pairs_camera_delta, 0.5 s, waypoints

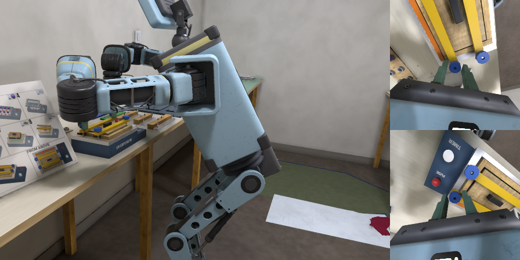R -340 -70 1315, -6 95 30, 43 29 -86, 33. L -402 -20 1140, -6 95 30, 60 27 -75, 33. Base. Camera 1250, 6 -95 -29

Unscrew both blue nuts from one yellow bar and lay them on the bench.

R: position x=+0 y=+0 z=+0 rotation rx=-3.7 ry=+61.5 rz=+19.5 | L: position x=+0 y=-1 z=+0 rotation rx=-3.9 ry=+61.4 rz=+19.4
